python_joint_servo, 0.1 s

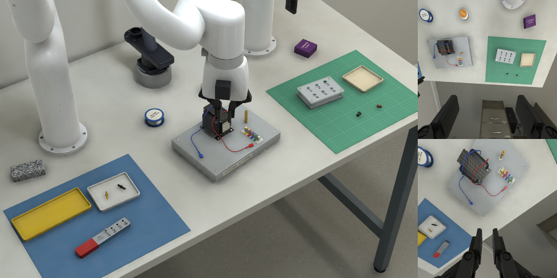R joints 66 -5 -28 126 -3 59 -96, 411 -70 205, -1 0 -100, 71 70 -1, 17. L joints 41 -30 -14 121 -7 88 -151, 366 209 368, 0 0 -100, 0 100 0, 89. Camera 1336 -815 1281, -57 43 -70, 61 79 -1
right.servo_j([1.145, -0.086, -0.496, 2.193, -0.049, 1.032, -1.670])
right.gripper.move(0.017)
left.servo_j([0.723, -0.515, -0.251, 2.104, -0.121, 1.538, -2.634])
left.gripper.move(0.089)

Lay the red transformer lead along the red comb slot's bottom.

right.servo_j([1.167, 0.065, -0.448, 2.154, 0.039, 0.928, -1.335])
left.servo_j([0.723, -0.515, -0.250, 2.103, -0.122, 1.540, -2.633])
